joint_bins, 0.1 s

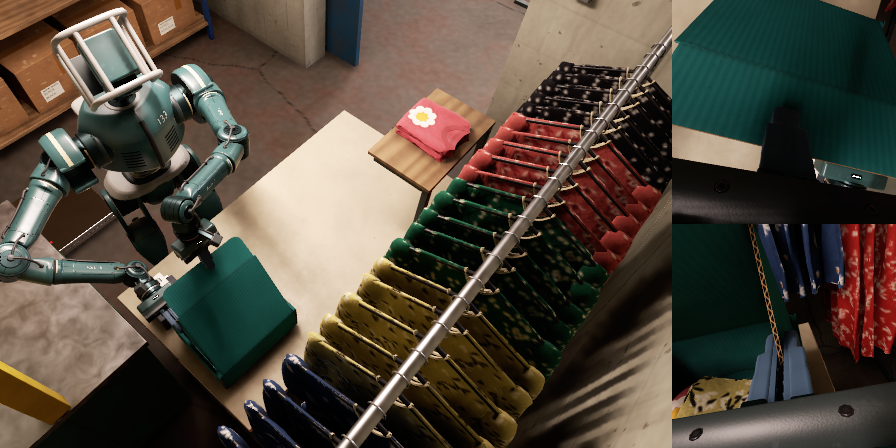R joints 88 54 -123 114 -22 -59 119, 577 -232 185, 98 7 -19, 8 -100 0, 3. L joints 101 -10 -78 52 79 -99 68, 546 -87 337, 25 4 -97, 14 -99 0, 0. Torso joints 424. Base. Camera 1206 -268 1501, -39 37 -84, 66 75 3

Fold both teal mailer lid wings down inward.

128 128 128 128 127 128 128 10 126 130 127 135 126 129 133 6 128 128 128 128
